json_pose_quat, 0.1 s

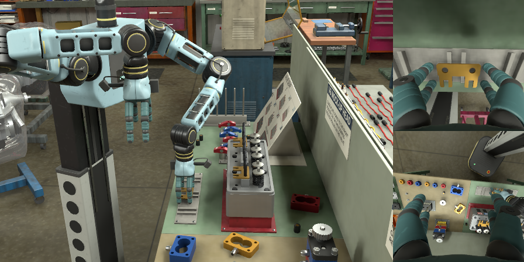R 330 -291 399, 0 0 -100, -44 90 0, 112, tips 19 -66 131, 19 66 131, -19 66 131, -19 -66 131. L 295 23 21, 0 1 -100, 34 -94 -1, 85, tips 19 50 131, 19 -51 131, -19 -51 131, -19 51 131. Base. Camera 896 -1171 831, -39 83 -40, 91 41 -2
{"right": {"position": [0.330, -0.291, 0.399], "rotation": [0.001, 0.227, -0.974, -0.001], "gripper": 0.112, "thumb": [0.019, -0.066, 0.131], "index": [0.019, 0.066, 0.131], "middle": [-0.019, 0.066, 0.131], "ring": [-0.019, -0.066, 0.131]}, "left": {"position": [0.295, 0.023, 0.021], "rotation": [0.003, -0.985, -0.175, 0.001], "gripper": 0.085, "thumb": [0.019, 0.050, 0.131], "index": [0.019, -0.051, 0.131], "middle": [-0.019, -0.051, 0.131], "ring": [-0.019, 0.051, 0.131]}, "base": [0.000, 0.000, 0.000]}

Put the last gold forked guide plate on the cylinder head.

{"left": {"gripper": 0.076, "thumb": [0.019, 0.044, 0.131], "index": [0.019, -0.046, 0.131], "middle": [-0.019, -0.046, 0.131], "ring": [-0.019, 0.047, 0.131]}}
